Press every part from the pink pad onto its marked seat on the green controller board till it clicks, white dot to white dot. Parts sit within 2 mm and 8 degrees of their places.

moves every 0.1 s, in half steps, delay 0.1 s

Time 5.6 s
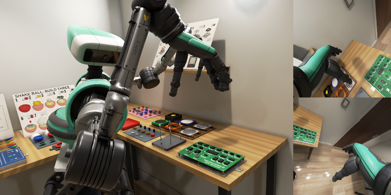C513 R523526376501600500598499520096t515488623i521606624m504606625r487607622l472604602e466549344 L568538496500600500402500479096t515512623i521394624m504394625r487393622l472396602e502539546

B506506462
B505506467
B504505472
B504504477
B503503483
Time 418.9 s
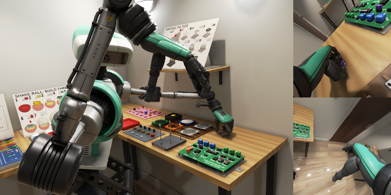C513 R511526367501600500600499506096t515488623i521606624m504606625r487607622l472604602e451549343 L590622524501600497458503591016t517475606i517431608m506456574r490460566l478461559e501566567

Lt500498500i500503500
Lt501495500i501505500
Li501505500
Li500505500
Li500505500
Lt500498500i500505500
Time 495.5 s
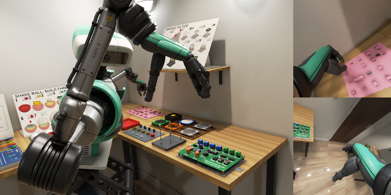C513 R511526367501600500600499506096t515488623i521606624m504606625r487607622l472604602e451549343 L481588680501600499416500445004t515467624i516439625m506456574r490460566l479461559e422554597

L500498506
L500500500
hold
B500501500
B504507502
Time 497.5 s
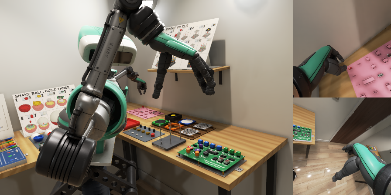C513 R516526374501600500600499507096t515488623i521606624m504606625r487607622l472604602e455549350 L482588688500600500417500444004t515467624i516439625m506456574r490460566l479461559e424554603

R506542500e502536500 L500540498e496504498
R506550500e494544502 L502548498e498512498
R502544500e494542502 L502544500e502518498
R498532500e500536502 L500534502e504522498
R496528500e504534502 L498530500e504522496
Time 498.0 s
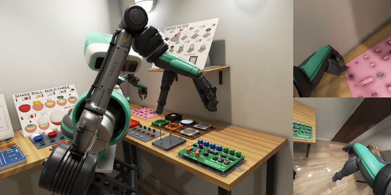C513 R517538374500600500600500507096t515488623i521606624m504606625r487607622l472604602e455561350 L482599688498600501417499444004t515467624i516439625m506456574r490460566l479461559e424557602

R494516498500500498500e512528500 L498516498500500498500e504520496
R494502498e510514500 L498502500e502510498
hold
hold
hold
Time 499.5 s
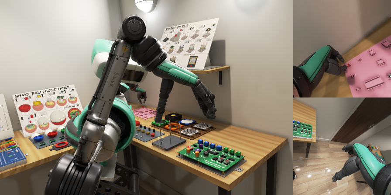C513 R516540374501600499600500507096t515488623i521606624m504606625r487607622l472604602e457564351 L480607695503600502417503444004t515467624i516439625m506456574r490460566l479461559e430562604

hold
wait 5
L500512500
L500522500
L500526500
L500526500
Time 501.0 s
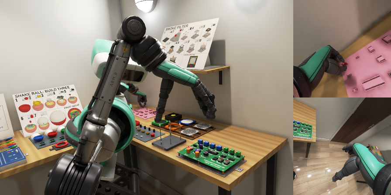C513 R516540374501600499600500507096t515488623i521606624m504606625r487607622l472604602e456564351 L479615695503600502417503444004t515467624i516439625m506456574r490460566l479461559e430564604

hold
Lt500497500i500502500
Lt499495500i500504500
Lt499495500i500504500
Lt500495500i501505500
Lt500495500i500505500
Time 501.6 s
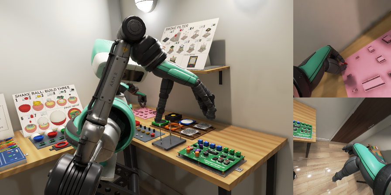C513 R516540374501600499600500507096t515488623i521606624m504606625r487607622l472604602e456564351 L480615695503600502417503444000t515463624i516443625m506456574r490460566l479461559e430564604

Lt500498500i500503500
Lt501496498i501504498m500500499r500500499
Lt501494497i501505497m500500497r500500497l500500498
Lt501492498i501507498
Lm500500497r500500497l500500497
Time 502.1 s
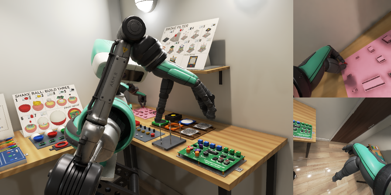C513 R516540374500600499600500507096t515488623i521606624m504606625r487607622l472604602e456564351 L480615695503600502417503444000t515461624i516445625m506456573r490460565l479461559e430564604

Lm500500497r500500497
Lm500500497r500500497l500499498
hold
Lm500500497r500499498l500499498
L500496500
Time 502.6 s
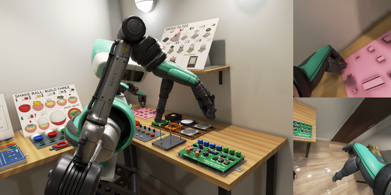C513 R516540374501600499600500507096t515488623i521606624m504606625r487607622l472604602e456564351 L480615695503600502417503444000t515461625i516445626m506456568r490460560l479460554e430564604

L500490500
L500480500
L498466496
L498442482
L498420462500498500500
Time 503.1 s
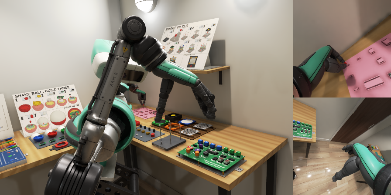C513 R516540374500600499600500507096t515488623i521606624m504606625r487607622l472604602e456564351 L479609694503600502417503444000t515461625i516445626m506456566r490459559l478460554e429562604

L496410438500492500500
L494408420498488500500
L494408412498488500500
L496408410498492500500
L496412410498496500500
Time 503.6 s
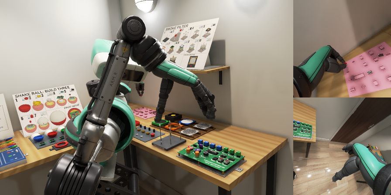C513 R516540374500600499600500507096t515488623i521606624m504606625r487607622l472604602e457564351 L478585675503600503422504437000t515461625i516445626m506456566r490459559l478460554e411555595

L494418406
L492442390498504500500
L491470374498510500500e448528450
L489492366496516500500e458580462
L489504362496522498500e474612474
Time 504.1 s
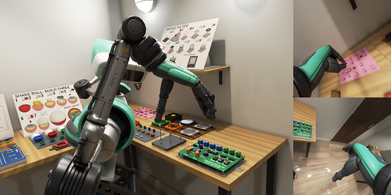C513 R516540374500600499600500507096t515488623i521606624m504606625r487607622l472604602e457564351 L475569642503600503419504441000t515461625i516445626m506456566r490459559l478460554e395557580

L491506360496526500500e496620486
L495504360498530500500e514616494
L517504366498532500500e536592512
L541502376496530502500e532546522
L570500392496524502500e534498538
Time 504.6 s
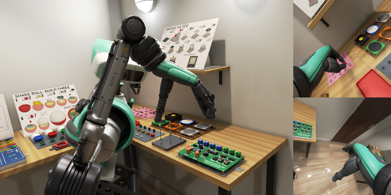C513 R516540374501600499600499507096t515488623i521606624m504606625r487607622l472604602e456564351 L478570605504600502407505463000t515461625i516445626m506456566r490459559l478460554e398583579

L592496406496520500500e540472554
L604492414496514500500e546446564
L604492416498506500500
L600490412498494498500
L594486410498486498500
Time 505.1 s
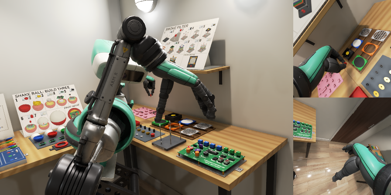C513 R516540374500600499600500507096t515488623i521606624m504606625r487607622l472604602e457564351 L504568581503600501405504469000t515461625i516445626m506456566r490459559l478460554e413569596

L588484406498478500500
L578486404498472498500
L562490414500472496500
L544492428500476498500e656478505
L536492434498478500500
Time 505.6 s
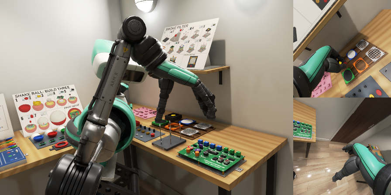C513 R516540374500600499600500507096t515488623i521606624m504606625r487607622l472604602e457564351 L521565559504600502413504450000t515461625i516445626m506456566r490459559l478460554e449557607

L532492434498480500500e614456478
L530494434500482500500e568416468
L528492436502482498500e552408462
L526494430500480498500e562418452
L532498410498482500500e576416430
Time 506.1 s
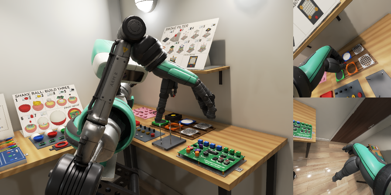C513 R516540374500600499600500507096t515488623i521606624m504606625r487607622l472604602e457564351 L531563539503600503425504433000t515461625i516445626m506456566r490459559l478460554e480537597

L536504394500484500500e572406412
L532532392500490500500e562420406
L530558400e560452414
L526580410498504500500e566484422
L526596414498508500500e570508426
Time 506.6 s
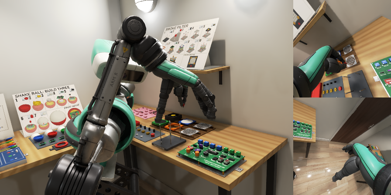C513 R516540374501600499600499507096t515488623i521606624m504606625r487607622l472604602e456564351 L539574511503600504431505428000t515461625i516445626m506456566r490459559l478460554e498520573

L526602416498514500500e568522426
L526600416498518500500e564532428
L522590424496514498500e554534432
L514576438496510498500e540528442
L508552464498506500500e526524464
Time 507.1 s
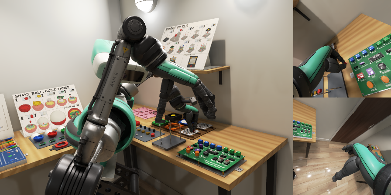C513 R516540374500600499600500507096t515488623i521606624m504606625r487607622l472604602e457564351 L545600490504600503423505436000t515461625i516445626m506456566r490459559l478460554e513527553

L504530484
hold
L498504500
hold
hold
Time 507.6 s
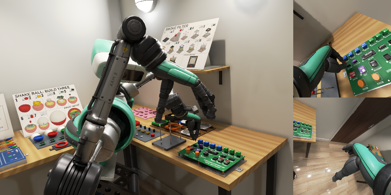C513 R516540374500600499600500507096t515488623i521606624m504606625r487607622l472604602e456564351 L546604488504600503423505437000t515461625i516445626m506456566r490459559l478460554e515529551

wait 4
L500502500500498500500
L500506500500496498500
L500512500500494498500
L500514500500492498500
L500510498
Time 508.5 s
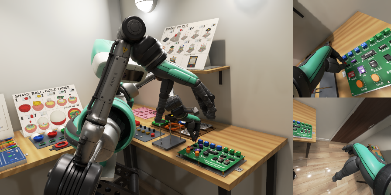C513 R516540374500600499600500507096t515488623i521606624m504606625r487607622l472604602e456564351 L546606488505600503426505433000t515461625i516445626m506456566r490459559l478460554e516530549

L500506498500496500500
L500504500
hold
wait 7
L500502500
L500504500
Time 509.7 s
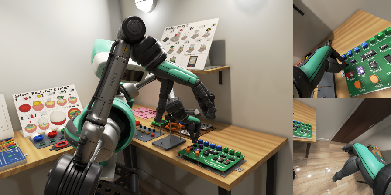C513 R516540374500600499600500507096t515488623i521606624m504606625r487607622l472604602e456564351 L546607488505600503427505432000t515461625i516445626m506456566r490459559l478460554e517531549

L500504500
L500504502
L500504502
L498504500
L498506500
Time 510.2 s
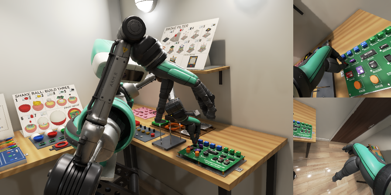C513 R516540374501600499600500507096t515488623i521606624m504606625r487607622l472604602e456564351 L546608488505600503427505432000t515461625i516445626m506456566r490459559l478460554e517532548

hold
hold
L500504500
hold
hold
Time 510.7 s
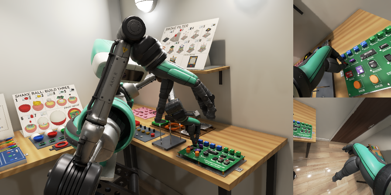C513 R516540374501600499600500507096t515488623i521606624m504606625r487607622l472604602e456564351 L546609488505600503427506432000t515461625i516445626m506456566r490459559l478460554e517532548

L498506502t501491497i502510496
L498508502t502481493i504519492m500500501
L498510502t503471486i505528485m500500499r500499499
L498514502t504469485i506530484m500500498l500499499
L498516502r499499498l500499498
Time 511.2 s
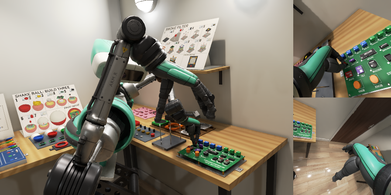C513 R516540374501600499600499507096t515488623i521606624m504606625r487607622l472604602e456564351 L546609488505600503427506432000t515459624i516446626m506456566r490458559l478460553e517532548

L498518502m500499498
L498520502t504471485m500499498r500499498
L498520502
hold
hold
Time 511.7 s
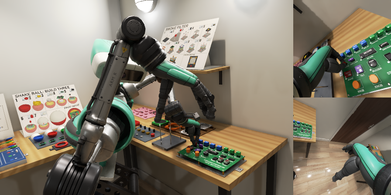C513 R516540374501600500600499507096t515488623i521606624m504606625r487607622l472604602e456564351 L546611488505600503427506432000t515459624i517446626m506455563r490457556l478459552e518533548

L500506502t502485494i503516493
L500498500t500501500i500499500
L502498500
Lt500501500i499499500
Lt500501500i499498500
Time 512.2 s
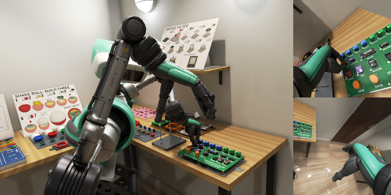C513 R516540374500600499600500507096t515488623i521606624m504606625r487607622l472604602e456564351 L546611488505600503427505432000t515461624i517444626m506455563r490457556l478459551e518533548

Lt500502500i499497500
Lt500502500
hold
Lm500500502r500501501l500501501
L498498500t500501500r500501502l500501504
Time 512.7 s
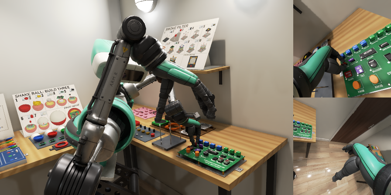C513 R516540374501600499600500507096t515488623i521606624m504606625r487607622l472604602e456564351 L546611488505600503427505432001t515464624i516441626m506455563r490458556l478459552e518533548

L498494500m500501507r500502506l500501503
L500488500t501501500m500503506r500501504l501502503e494486500
L500478500m500501506l501502503e492484502
L500468500t500501500m500500505r500500502l501501503
L500462500m500500502
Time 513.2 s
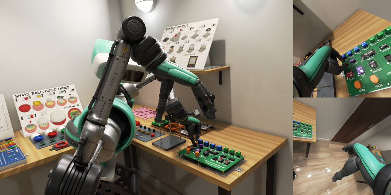C513 R516540374500600499600500507096t515488623i521606624m504606625r487607622l472604602e457564351 L546607488505600503427505432001t515465624i516441626m507457571r490459562l479462557e517531548

L500458500m500500502r500500502l500500502
L500466500r500500502
L500476500r500500502l500499501
Lr500500502
hold
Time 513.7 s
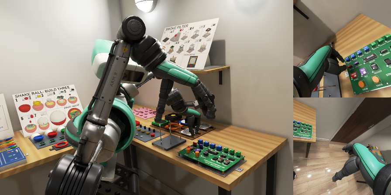C513 R516540374501600499600500507096t515488623i521606624m504606625r487607622l472604602e457564351 L546598488505600503427505432002t515466624i516441626m507457574r490459565l479461559e514528550

L500500500
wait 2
Lt500505501i499493501
Lt500519503i499478503
Lt500534501i499464500
Lt500538498i500464496
Lt501528496
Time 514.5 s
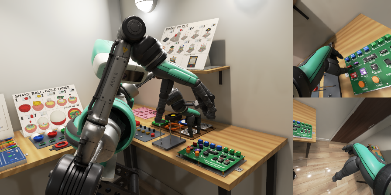C513 R516540374500600499600500507096t515488623i521606624m504606625r487607622l472604602e457564351 L546598488505600503427505432033t515485627i514417629m507457574r490459566l479461559e515528550

hold
Lt500505499
hold
L498496504t499498501i500503501
L498486516500506500500t500492501i501508501
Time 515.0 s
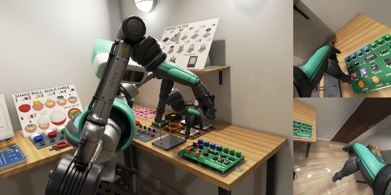C513 R516540374500600499600500507096t515488623i521606624m504606625r487607622l472604602e457564351 L546598488505600503427505432071t515512623i515395624m507457574r490459566l479461559e515528550

L496470534500514500500t500488501i500512501
L490444570500524500500t500487501i500512497e448480592
L482422602500530502500i500512490e415482630
L474410616500536502500i501513483e389502646
L470408614502542502500t500499497i501511486e375528641
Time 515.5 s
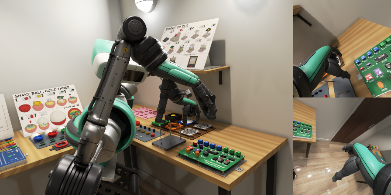C513 R516540374501600500600500507096t515488623i521606624m504606625r487607622l472604602e456564351 L543584506504600502415505448045t515496625i515416618m507457574r490459566l479461559e497525578

L470410608502546502500t500495493i501510493e371550621
L468416602504548502500t501490485i501510499
L462442596504552502500t501490484i501505500
L458468592502554504500t501490489i501504500
L448486592502554502500t500490495i500502500
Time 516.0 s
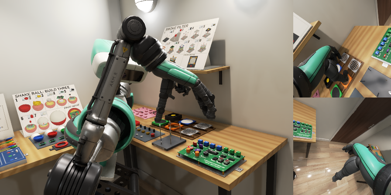C513 R516540374500600500600500507096t515488623i521606624m504606625r487607622l472604602e456564351 L534564534504600501400504491026t516485609i517431608m507457574r490459566l479461559e464545604

L438494590502552502500t501493499
L426496584502548502500t500498499i501505498m500500499r500500499
L420496578502544502500t500502500i500501500m499500500r500501500
L414496574500544504500t500497500i500499500e418572484
L408496572500546504500t500498500i499500500e422556476
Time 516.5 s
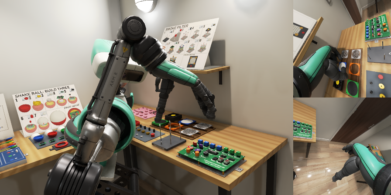C513 R516540374500600500600500507096t515488623i521606624m504606625r487607622l472604602e457564351 L515563557504600500407504536017t517478606i518434607m506457574r490460566l479461559e437570605

L404498578502548504500t501493498i501507497m500500498r500499498l500500498e428542472
L402496584502548504500t500499500i500499500m501500500r500499500l500500501e438530472
L402496596500548504500t500499500r500500501l500500501e444514474
L408496604500546504500t500501501i499496502e442488476
L422498594500538504500e452470482
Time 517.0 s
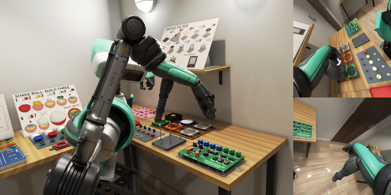C513 R516540374500600500600500507096t515488623i521606624m504606625r487607622l472604602e457564351 L489562581504600498431504573013t517473606i517433607m507457574r490460566l478461560e418577598

L438496580502530504500e462460484
L444498576502526504500e454436480
L446500578500524504500e444404468
L446502584500522504500e452380462
L450500588502520502500e474366462
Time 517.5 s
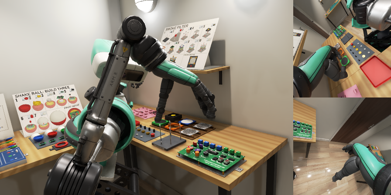C513 R516540374500600499600500507096t515488623i521606624m504606625r487607622l472604602e457564351 L472562603502600497453504588014t517474606i517433608m507457574r490460566l478461560e405557590

L460500588502518502500e504368470
L474502584500516502500e536384486
L484504582500514500500e560394496
L494512584500512500500e580408508
L514530588500512502500e600442530
